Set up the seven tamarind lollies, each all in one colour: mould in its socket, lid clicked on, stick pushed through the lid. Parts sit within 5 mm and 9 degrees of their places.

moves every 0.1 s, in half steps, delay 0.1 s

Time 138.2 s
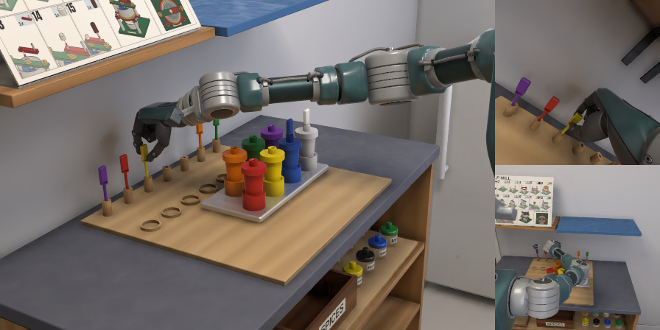C523 R447630581466592520421461548001t515536624i516560625m506543574r490540566l479539560e566590568

Rt500505500i501495500
Rt500503499i500497499
Rt501507497i501494497m500500498r500501498l500501498
Rt501509497i501492497m500500497r500500497l501500497
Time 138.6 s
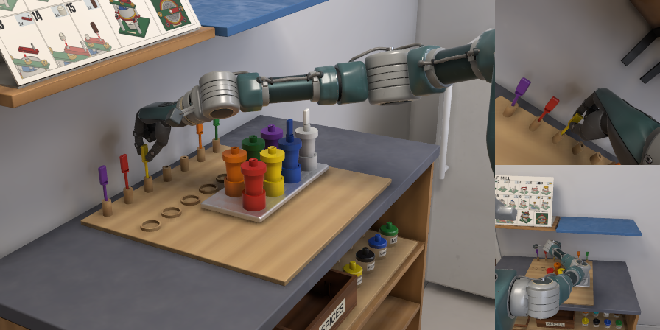C523 R447630581466592520421461548000t515537625i516558626m506543574r490540566l479539560e566590568

hold
Rm500500497r500500497l501500497
R503488497m500500497r500500497
R502468498m500500497r500500497l500500498
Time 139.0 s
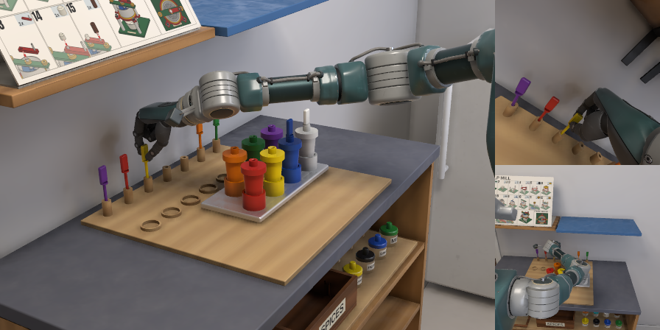C523 R447629581466592520421461548000t515538624i516557625m506544570r490540562l479539556e566590568

R500456498m500500497r500500497l500500498
R501458496
R508472493m500500497r500501497l500501498
R517482489
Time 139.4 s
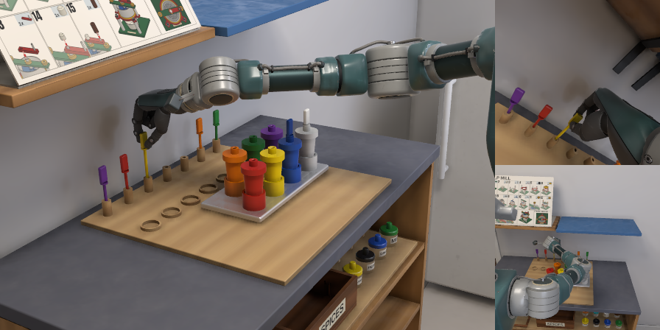C523 R448622581466592520421461548000t515538624i516557625m506544567r491540559l479540553e566587569

R533490480t501509497m500500497l500501498e524498520
R551492470i501493498m500500497r499501498
R570488462
R583482456
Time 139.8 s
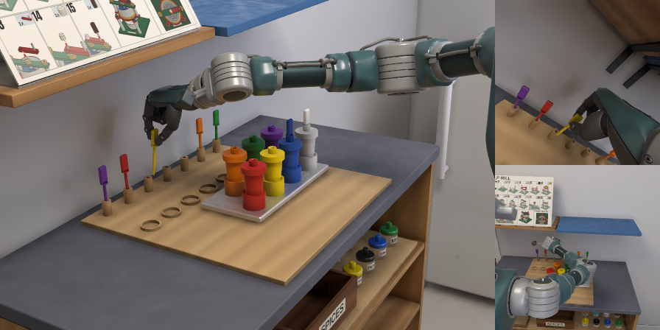C523 R455620577466592520422460548000t515538624i516557625m506544564r490541557l479541552e571587573

R592472454498500498500m500501499r500502499l500501499e558498535
R594464453497500495500e556486534
R593452456496500491500
R588440463496500489500
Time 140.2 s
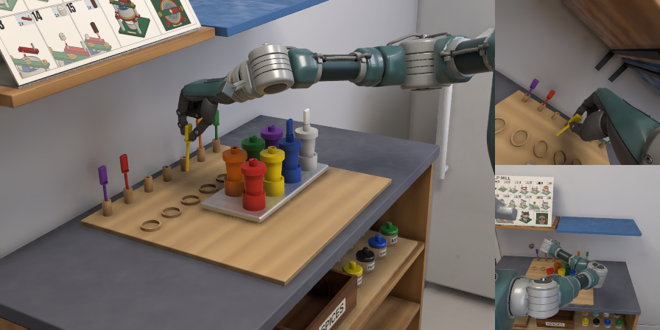C523 R473615568467593519421462548000t515538624i516557625m506545563r490543556l478542551e583587580

R585430475494500489500
R585424487494500489500
R587434504494500489500
R589454523494500489500e573460530
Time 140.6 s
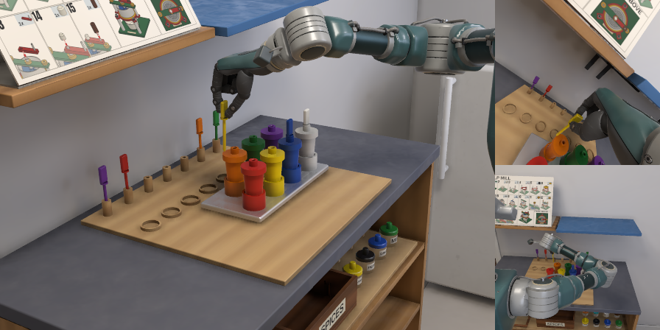C523 R493600564475595516418470550000t515538624i516557625m506545563r490543556l478542551e594580587

R581478532494500491500
R563498532
R539508521499498496500
R516506510
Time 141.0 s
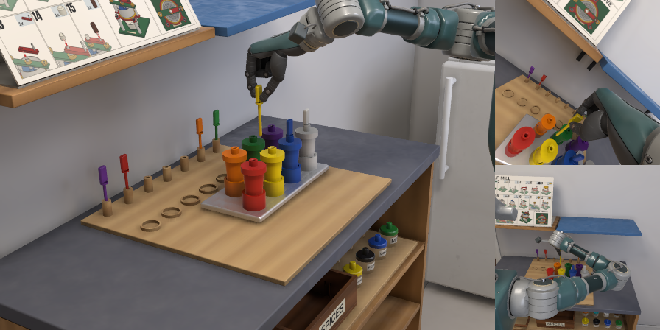C523 R506598571479597513417475550000t515538624i516557625m506545563r490543556l478542551e608576590

hold
hold
hold
hold
R517512489499504504500
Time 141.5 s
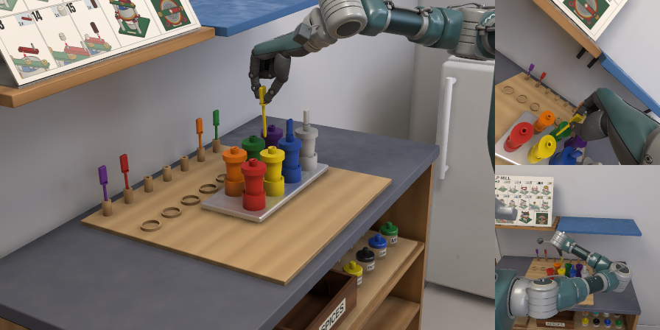C523 R507598571480597513417476550000t515538624i516557625m506545563r490543556l478542551e608576591

R528524482498508508500
R526524483
R510514492
R499510496
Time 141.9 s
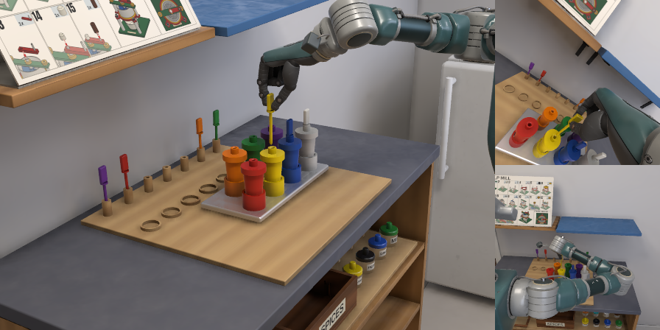C523 R511602569477596513420473553000t515538624i516557625m506545563r490543556l478542551e612578591

R499516496
R501524496
R502534498
R500544498
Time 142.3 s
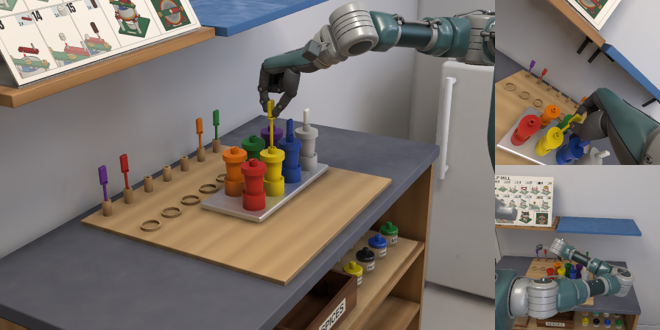C523 R510605569477596513419474553000t515538624i516557625m506545563r490543556l478542551e613579590

R500552498
R501550496
R501544496
R501532496
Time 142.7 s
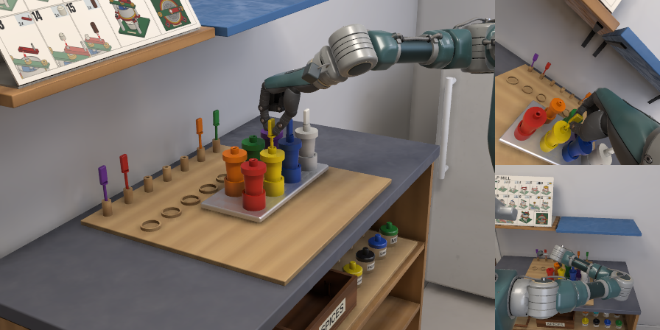C523 R511616569477596513419474553000t515538624i516557625m506545563r490543556l478542551e614584589

R500522498
R500510498
hold
hold
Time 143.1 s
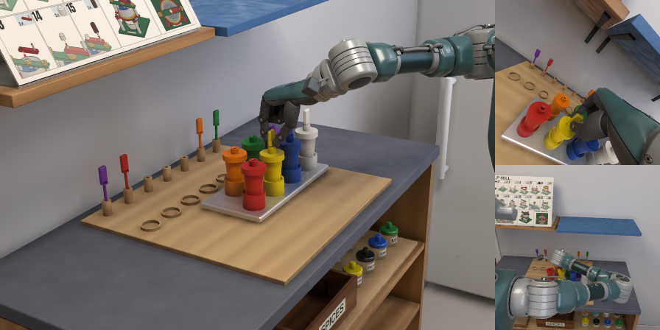C523 R510620569477596513419473553000t515538624i516557625m506545563r490543556l478542551e615585589

hold
Rt501504499i501496499
Rt500499500i500499500
Ri500501500
Rt500498500i500502500
Rt500498500i500502500
Rt500497500i499503500
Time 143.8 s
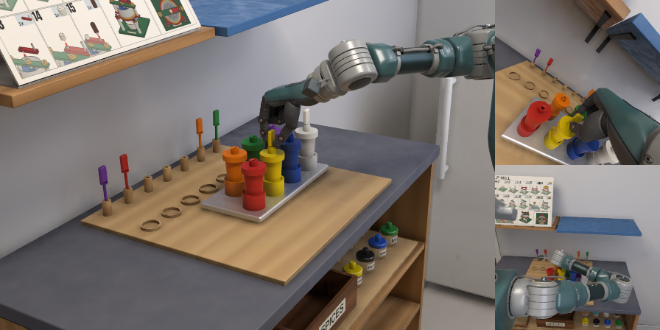C523 R511620569477596513419474553000t515537624i516559626m506545563r490543556l478542551e615585589

Rt500492500i499505500m500499504r500499504l500499503
Rt500491500
Rm500499508r500498507l501498506
Rt500498500m500500505l500499503
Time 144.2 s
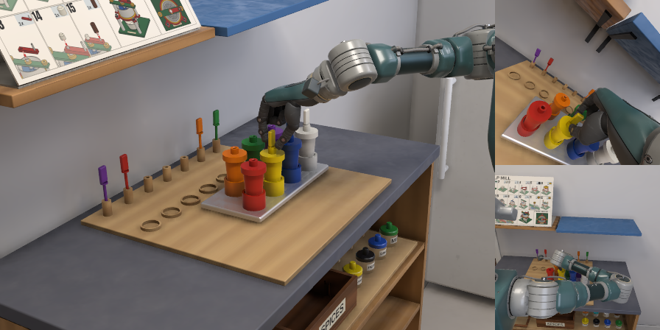C523 R511620569477596513419474553008t515531624i515564626m506544565r490542559l478541553e615585589

R500496498m500500503r500500504
R500494498m500500502r500500502l500500502
R500486498m500500502r500500502e501486504
R501476496
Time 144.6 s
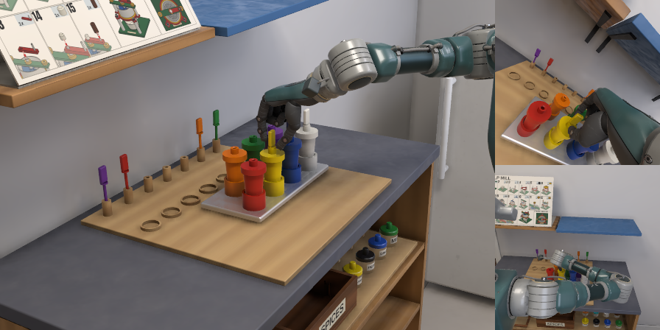C523 R511620569477596513419474553011t515528624i515565626m507544571r490541564l478540557e615584589

R498460491502500502500m500500502r500500502l500500502
R495450485505500507500m500500502r500499501
R476444477508498510500
R449450471508498510500l501500501
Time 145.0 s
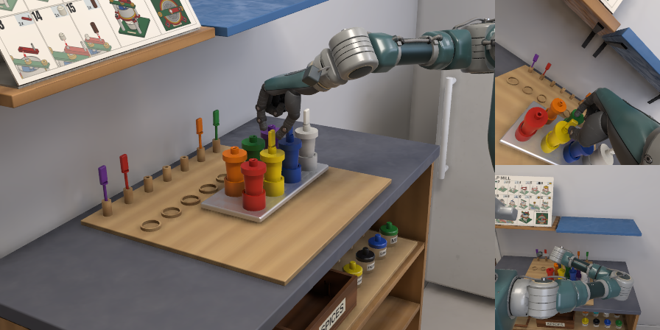C523 R510612567474595515420470552011t515528624i515565626m507543573r490540566l478539559e612582589

R418462474509498508500
R396480482507500508500
R388496490505500507500e409508474
R386508496505498507500
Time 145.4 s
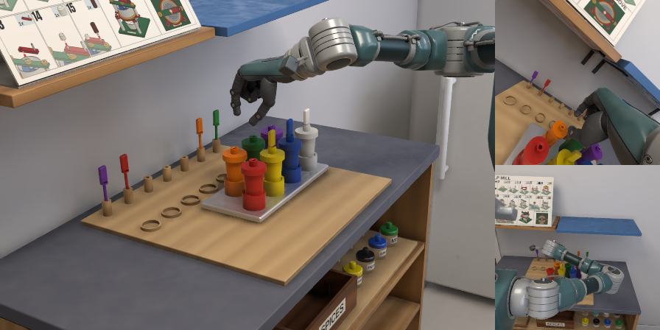C523 R495605564469593519421464550011t515528624i515565626m507544574r490540566l479539560e598584587

R387516500505498505500
R389524503503500505500
R389530505503500505500
R390534507503500505500e426508452
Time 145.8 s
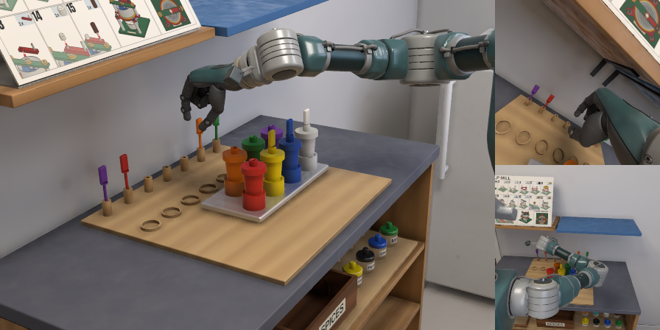C523 R472608564466592521422460549011t515528624i515565626m507544574r490540566l479539560e581586579

R394540510503500505500e427506448
R397544511503500505500e429506442
R412546510e437508442
R431536508e450504448
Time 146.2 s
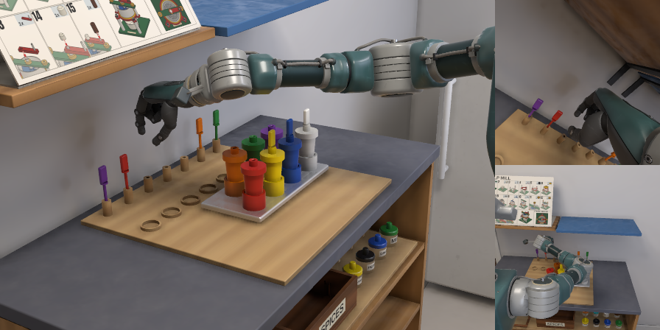C523 R447617567464591522423458548011t515529624i515565626m507544574r490540566l479539560e562588566

R458524505502500502500e467502464
R483510503
R498502502502500502500
hold
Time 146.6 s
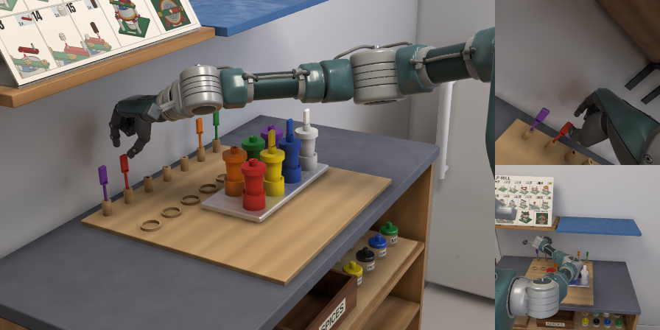C523 R439621568463590523423457548011t515529624i515565626m507544574r490540566l479539560e558588561

R502500498
hold
hold
R499518496
R497534497500498500500
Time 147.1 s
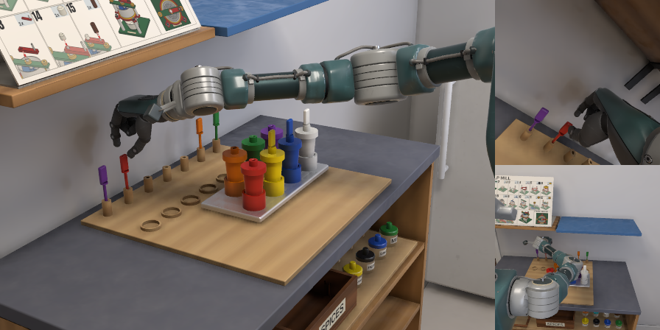C523 R439621568463590523424456547011t515529624i515565626m507544574r490540566l479539560e558588561

R499540496
R500530498t500502501i501496500
R503520497t500504501i501494500
R501508496t500505500i501494500
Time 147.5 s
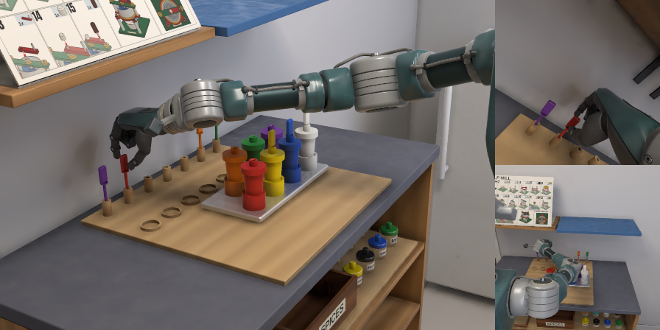C523 R439629568463590522423456547009t515529625i516563626m507544574r490540566l479539560e558591559

Rt500506500i500494500
R500500498t500506500i500494500
Rt500505500i501494500
Rt500503498i501495498
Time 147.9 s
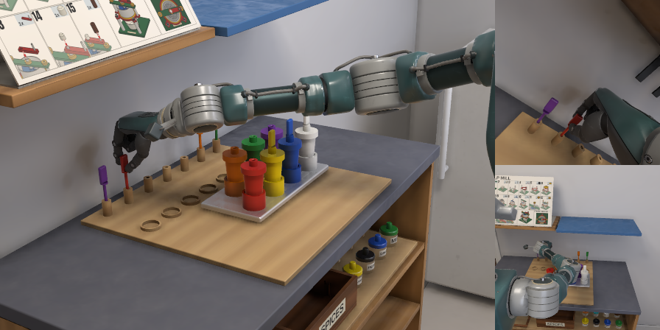C523 R439629568463590522423456547002t515534625i516558626m507544574r490540566l479539560e558592559

Rt501508497i502491496m500500498r500501498l500500498
Rt501511496i501491496m500500497r500500497
Rm500500497l501500497
Rm500500497r500500497
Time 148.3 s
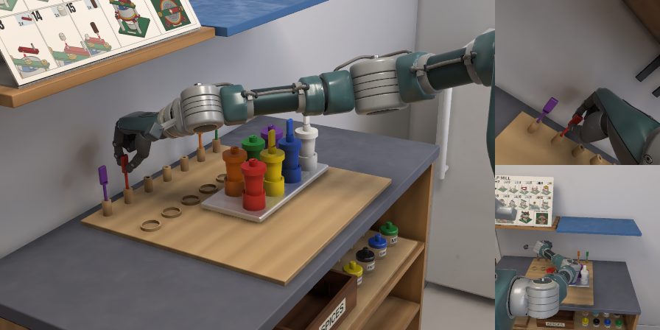C523 R439630568463590522423457547000t515535624i516555625m507544571r490540564l479539558e558592559

Rm500500497r500500497l501500498
R500486498m500500497r500500497l500500498
R503466497
R503454497m500500497r500500497l500500498
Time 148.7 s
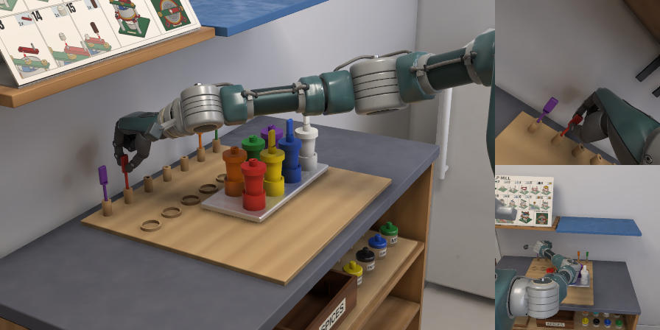C523 R439629568463590522423457547000t515535624i516555625m507544568r490540561l479540556e558591559

R503458497
R508470493m500500497r500501497l500501498e500482510
R519478490e509488516
R538480484500500498500m500501498l500501498
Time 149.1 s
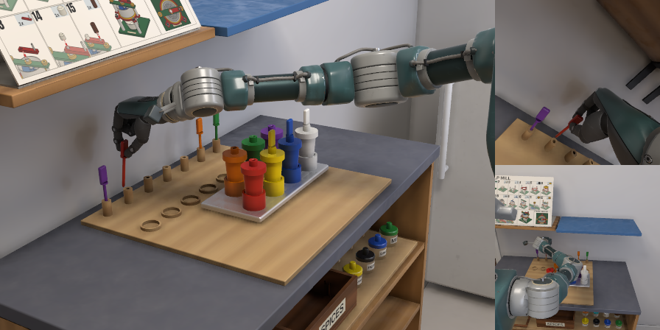C523 R439622568463590522423456547000t515536624i516555625m507544565r491540558l479540553e558588561

R560476478498500498500
R580470472498500498500m500501498r499501499l500501499
R595466467498500498500
R604464465497500495500e559496547
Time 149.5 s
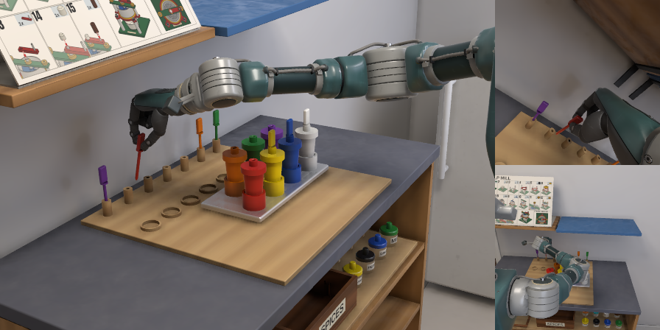C523 R450617564464590522423457547000t515536624i516555625m507545563r490541557l478541552e566588569

R606460465r500502499e560488545
R607458468497500495500e559486541
R609456470497500495500e560486537
R609458476e560484535
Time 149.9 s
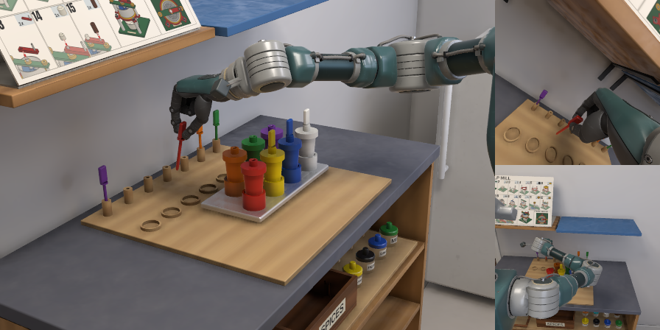C523 R474608557466592520422460548000t515536624i516555625m507545562r490543556l478542551e581587580

R608460482497500495500e562482534
R598468490e563484530
R579480494499500496500
R552490497
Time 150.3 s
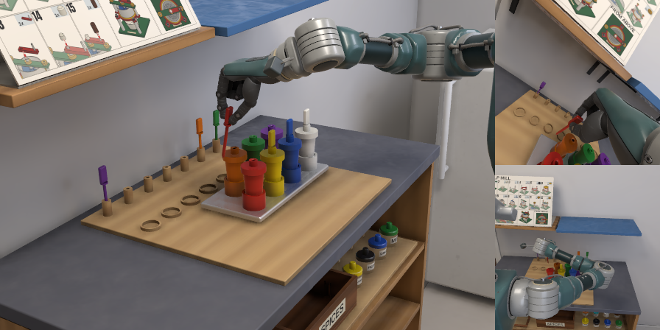C523 R495601554467593519421462548000t515536624i516555625m507545562r490543556l478542551e593584585

R523496497
hold
hold
hold
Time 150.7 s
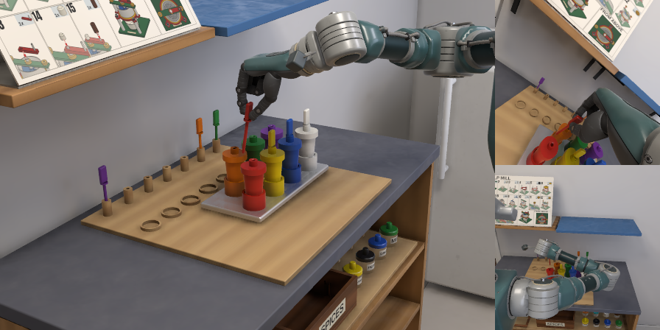C523 R499601554468593519421463548000t515536624i516555625m507545562r490543556l478542551e595583586

hold
R505502497496504491500
R507504495489510483500
R505504495488512481500
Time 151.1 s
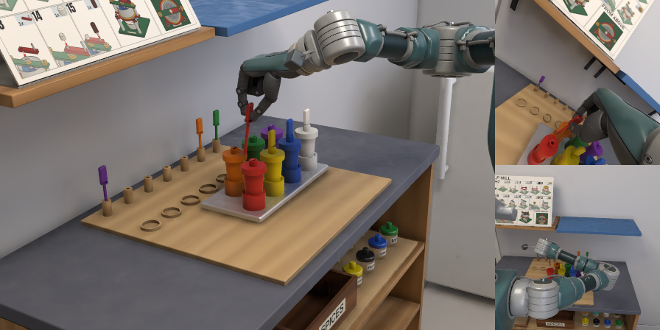C523 R500601554472595517420467550000t515536624i516555625m507545562r490543556l478542551e595583586

R503504497488510481500
R502504498492506488500
R500506498
R500508498
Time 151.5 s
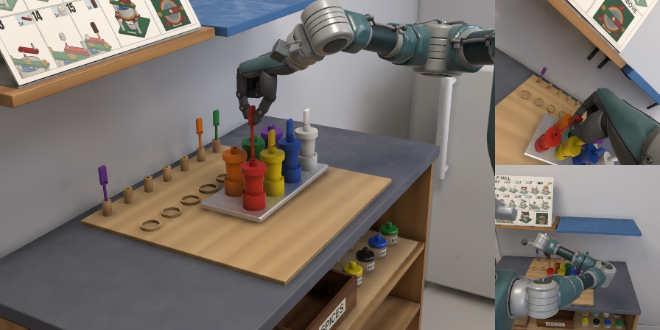C523 R501602554483598512421479557000t515536624i516555625m507545562r490543556l478542551e590582585

R500514498
R500526498
R501536496
R501546496e511514498
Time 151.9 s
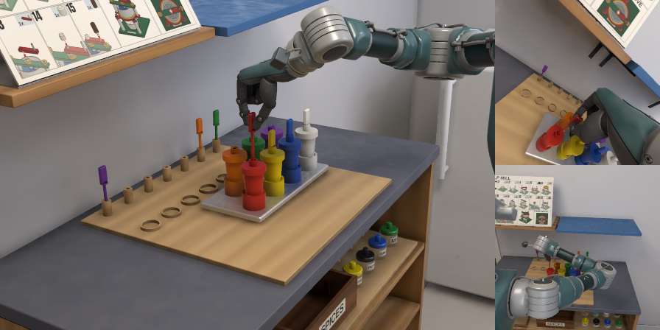C523 R501607554483598512421479557000t515536624i516555625m507545562r490543556l478542551e591585584

R500550498
R502550498
R500544498
R501534496
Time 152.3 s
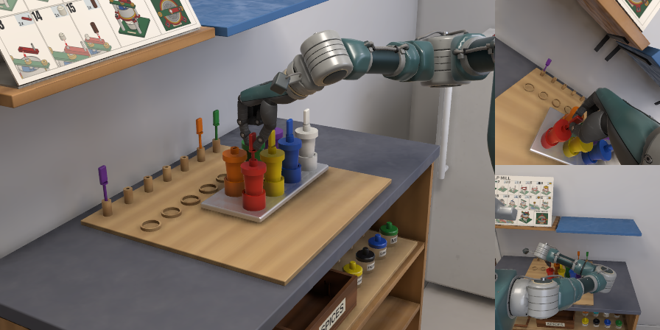C523 R501617554483598512421479557000t515536624i516555625m507545562r490543556l478542551e594588584

R501522496
R501510496
hold
hold
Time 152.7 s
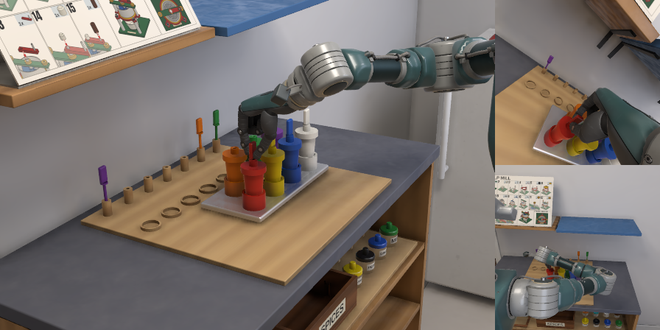C523 R501620554483598512421479557000t515537624i516555625m507545562r490543556l478542551e594590584

R500500498t502508498
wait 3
Rt501505499i501495499
R501504496t500501500i500499500
Rt500499500i500501500
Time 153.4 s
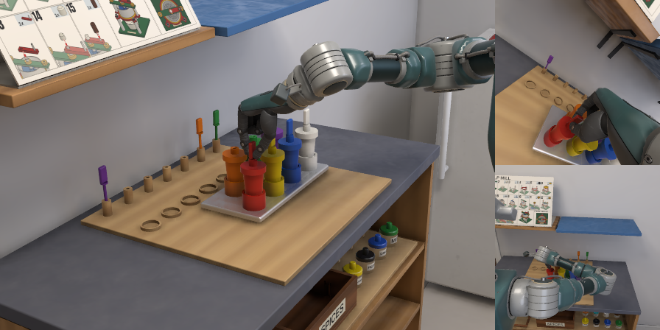C523 R501620554483598512421479557000t515537624i516555625m507545562r490543556l478542551e594590584

R503506497t500498500
R502502498t500498500i500502500
Rt500497500i499503500
Rt500492500i499508499m500499503r500498502l500499502
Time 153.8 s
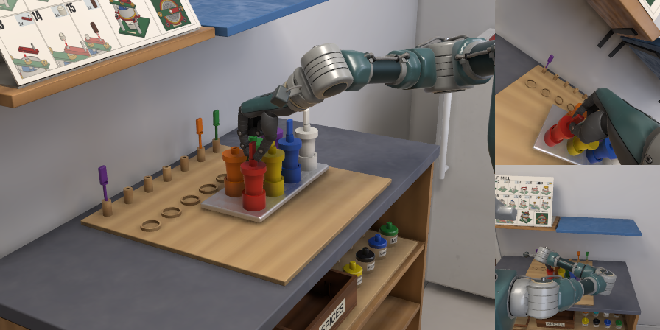C523 R501620554483598512421479557001t515535624i516557626m507545562r490543556l478542551e594590584

Rt500491500i499507500m500499504r500499504l501497503
Rm499499508r500497505l501498505
Rt500499500m499500505r500499506
Rt500502500
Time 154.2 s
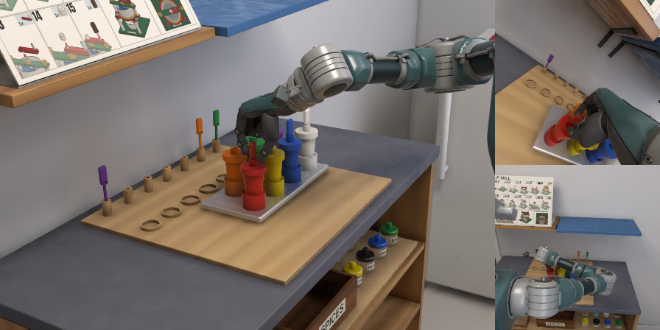C523 R501620554483598512421479557012t515527624i515565625m507544567r490541559l479539554e595590584

R501494496m500500502r500500504l500500502
R501488496m500500502
R498476498m500500502r500500502l500500502
R499464494502500500500m500500502l500500502
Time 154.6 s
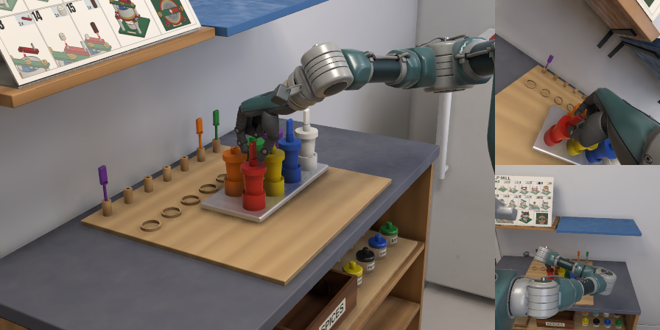C523 R501619554483598512421479557011t515529624i515565626m506544571r490540565l479539558e594590584

R497454487505498505500m500500502r500500501
R484448478508496512500m500500502
R456450476511494515500m500500502
R425458478509494514500e443488482
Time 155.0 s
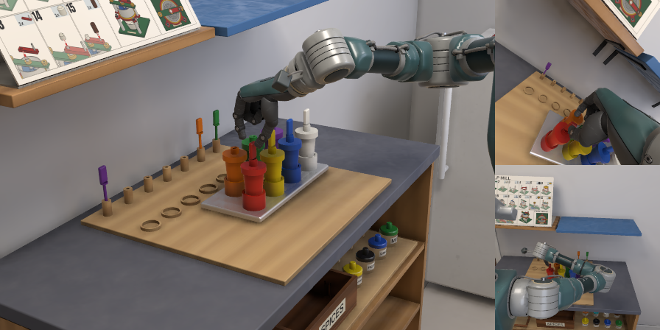C523 R500611552479597514421475556011t515529624i515565626m506543573r490540566l478539559e592587584

R401476485508496512500e432490473
R391492495506496509500
R388506499507496508500
R389514503505498507500
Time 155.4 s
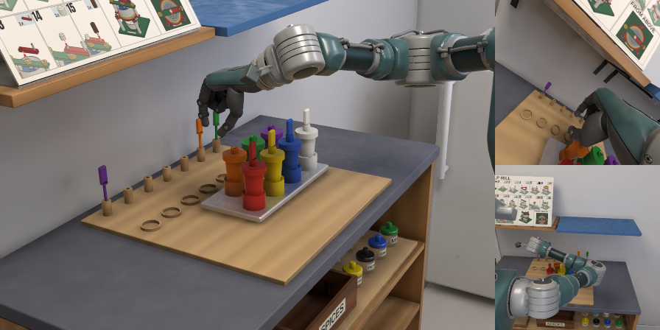C523 R481606550471594519421465551011t515529624i515565626m506543574r490540566l478539559e578586578

R391522503505498507500
R392530508505498507500e441502453
R392536508505498507500e441500449
R396540510503498507500e441502442
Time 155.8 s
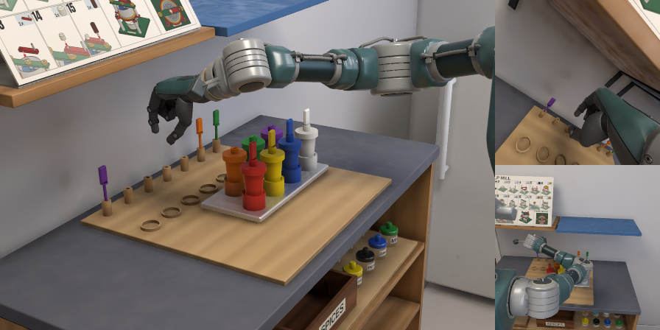C523 R456610551467592522422460548011t515529624i515565626m506543574r490540566l478539559e563586566

R400546509e440504434
R412546512501500504500e445502433
R431540508
R456528507
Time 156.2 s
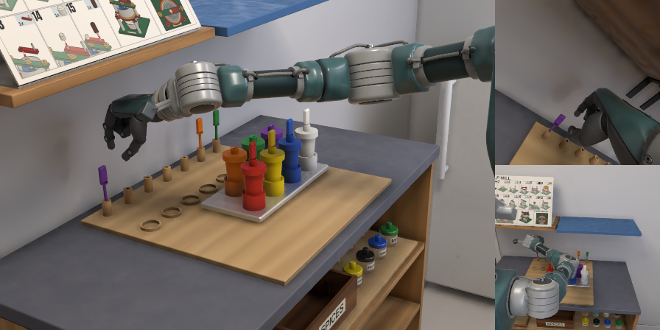C523 R436619554464591522423458548011t515529624i515565626m506543574r490540566l478539559e552586554

R479514502502498502500
hold
hold
hold
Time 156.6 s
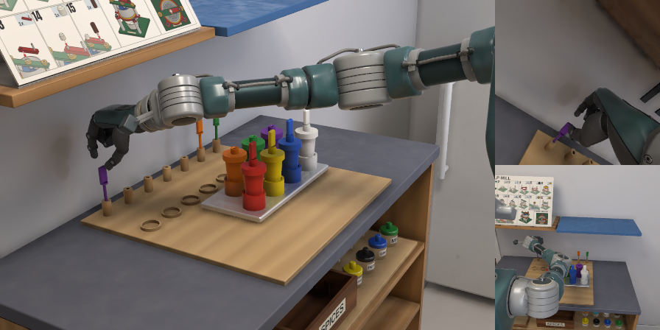C523 R431622555463590522423457547011t515529624i515565626m506543574r490540566l478539559e550587551

hold
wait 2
R499516496
R499532496502502500500
R499538494
